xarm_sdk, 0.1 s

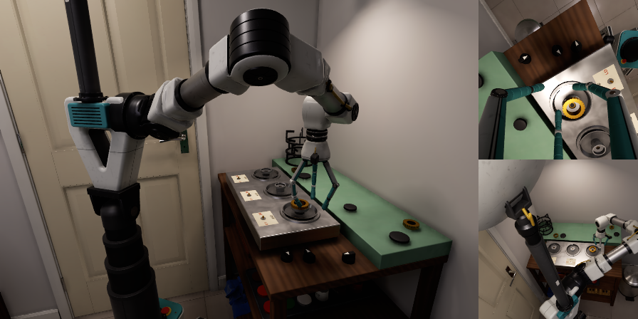R 193 -600 933, 0 0 -100, 46 89 0, 68, tips 0 -40 199, 35 21 200, -35 20 199. Base. Camera -590 -649 1335, 89 33 -32, 34 -94 -3
arm.set_servo_cartesian([192.9, -599.5, 933.3, 179.8, -0.1, 152.6])
arm.set_gripper_position(331)
arm.move_thumb(0.0, -40.3, 199.3)
arm.move_index(35.2, 20.7, 199.6)
arm.move_middle(-34.7, 20.4, 199.5)
base.move(0.0, 0.0, 0.0)

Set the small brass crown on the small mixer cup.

arm.set_servo_cartesian([192.6, -603.6, 930.9, 179.6, -0.1, 152.6])
arm.set_gripper_position(330)
arm.move_thumb(0.0, -39.8, 199.3)
arm.move_index(35.2, 20.8, 199.6)
arm.move_middle(-35.3, 20.6, 199.5)
base.move(-32.9, -29.9, 0.3)
